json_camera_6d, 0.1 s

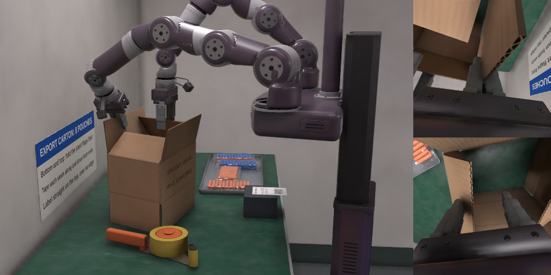R -136 -47 1742, -2 97 26, -32 24 -92, 68. L -280 -46 1719, 23 66 71, -94 -4 34, 8. Base. Camera 658, 0 -97 -23
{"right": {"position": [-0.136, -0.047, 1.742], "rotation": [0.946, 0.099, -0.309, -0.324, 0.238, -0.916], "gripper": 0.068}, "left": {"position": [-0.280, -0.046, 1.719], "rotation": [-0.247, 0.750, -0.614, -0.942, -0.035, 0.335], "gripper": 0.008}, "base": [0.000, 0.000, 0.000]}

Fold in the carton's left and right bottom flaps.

{"right": {"position": [-0.144, -0.015, 1.728], "rotation": [0.949, 0.097, -0.301, -0.315, 0.220, -0.923], "gripper": 0.066}, "left": {"position": [-0.281, -0.047, 1.718], "rotation": [-0.242, 0.755, -0.610, -0.947, -0.048, 0.316], "gripper": 0.000}, "base": [0.000, 0.000, 0.000]}
